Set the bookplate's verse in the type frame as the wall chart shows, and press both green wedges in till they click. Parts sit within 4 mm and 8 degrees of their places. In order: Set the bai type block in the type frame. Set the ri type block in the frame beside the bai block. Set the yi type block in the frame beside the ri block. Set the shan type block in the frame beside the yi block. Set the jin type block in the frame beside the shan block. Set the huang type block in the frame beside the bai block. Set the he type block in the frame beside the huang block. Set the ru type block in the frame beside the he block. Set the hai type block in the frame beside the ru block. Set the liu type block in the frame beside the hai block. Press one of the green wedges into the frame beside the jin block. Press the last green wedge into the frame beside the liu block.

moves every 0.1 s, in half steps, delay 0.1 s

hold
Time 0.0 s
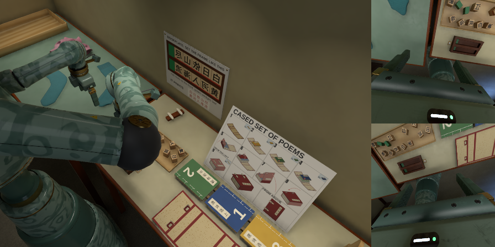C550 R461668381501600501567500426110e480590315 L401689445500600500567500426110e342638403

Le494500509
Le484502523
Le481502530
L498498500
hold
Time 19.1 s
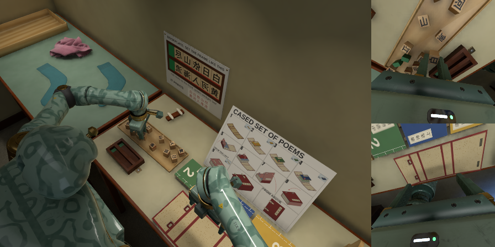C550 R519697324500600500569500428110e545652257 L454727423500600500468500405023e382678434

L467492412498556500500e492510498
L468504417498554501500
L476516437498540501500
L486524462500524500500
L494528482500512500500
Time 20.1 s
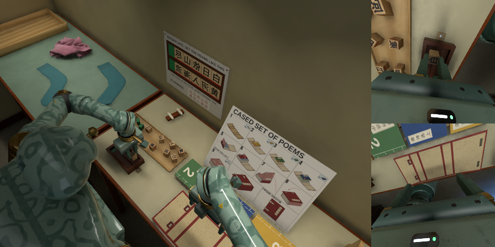C550 R519697324500600500569500428110e545652257 L446733402500600500429500430023e381685433

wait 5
L500498502
hold
hold
hold
L505504503
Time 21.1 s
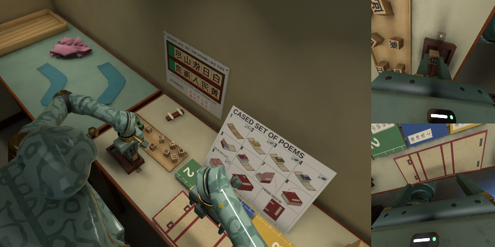C550 R519697324500600500569500428110e545652257 L446733403500600500429500430023e380685433

L511508507
L509508506
L504510501
L500516498
L501520496
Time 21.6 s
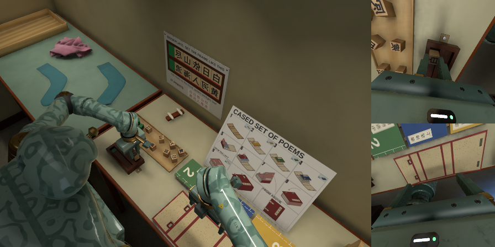C550 R519697324500600500569500428110e545652257 L448736404500600500429500430023e381687432

L503522497
L505516497
L502508499
L500506500
hold
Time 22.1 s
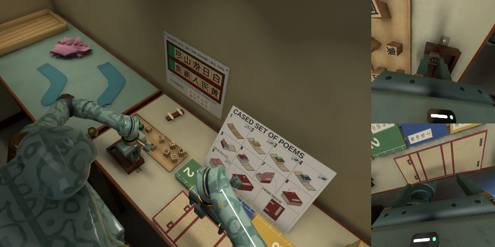C550 R518697324500600500569500428110e545652257 L448740403500600500429500430023e382689431

hold
L500502500
L500500500500498500510
L500500500500500500506
L500500500500500500500
hold
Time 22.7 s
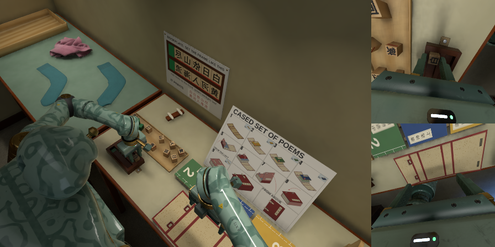C550 R519697324500600500569500428110e545652257 L448740403500600500429500429029e382689431

L500494500
L500472500
L502450500500500500503
L515448499500506500500
L531462499500512500500
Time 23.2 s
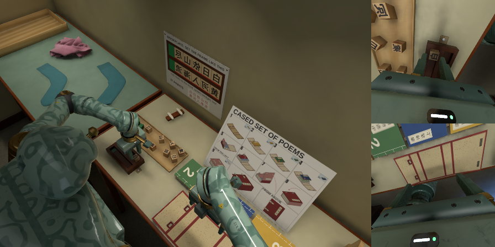C550 R519697324500600500569500428110e545652257 L449732403500600500428500430032e384684433

L559476502500520500500e562500498
L586484502500528500500
L611492501500538500500
L625498503500542500500
L616502503500540498500
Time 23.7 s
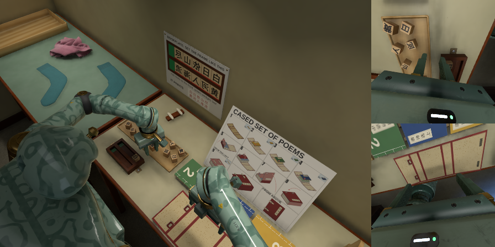C550 R519697324500600500569500428110e545652257 L474728403499600499412499453032e407685429

L596506502500534498500
L564512501500522498500
L537516500501512496500
L516522502503506497500e508526483
L504524499e501526488
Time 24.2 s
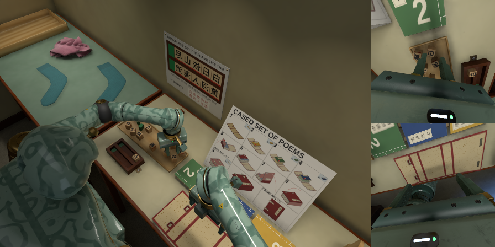C550 R519697324500600500569500428110e545652257 L489732404500600500404500471032e420689422

L500520500
L500512500
L498506500
hold
hold
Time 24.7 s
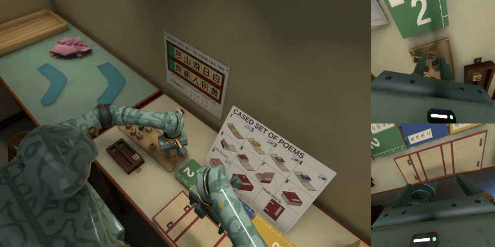C550 R519697324500600500569500428110e545652257 L489735403500600500404500471032e420692421

hold
L500506502
L499514504500498500500
L500520502
L500524500
L499520498
